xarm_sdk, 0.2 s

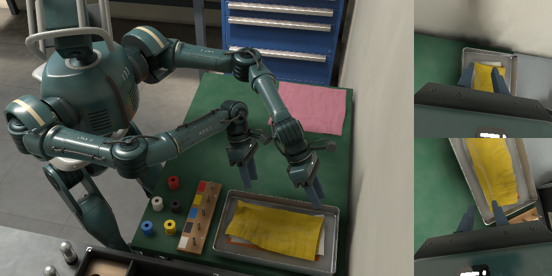R 520 120 95, 41 -17 -90, 26 -92 30, 39. L 707 173 100, 58 -9 -81, 26 -92 28, 39. Base. Camera 990 -550 1076, -49 52 -70, 77 64 -6
right.set_servo_cartesian([520.5, 119.9, 95.4, 161.6, -19.4, 22.0])
right.set_gripper_position(300)
left.set_servo_cartesian([706.7, 172.7, 100.0, 160.9, -30.6, 25.8])
left.set_gripper_position(302)
base.move(0.0, 0.0, 0.0)

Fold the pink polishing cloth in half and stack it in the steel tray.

right.set_servo_cartesian([519.1, 136.7, 100.7, 166.2, -22.7, 16.3])
right.set_gripper_position(323)
left.set_servo_cartesian([709.1, 173.5, 105.1, 166.2, -31.3, 18.6])
left.set_gripper_position(325)
base.move(-0.2, 0.1, 0.0)
